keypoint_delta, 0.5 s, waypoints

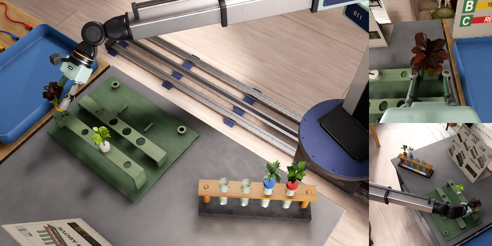R -424 1004 766, -53 58 -62, -76 0 65, 27. Base. Camera 1164, -4 83 56, 100 5 0

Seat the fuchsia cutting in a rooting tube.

R523393490488499512528499475
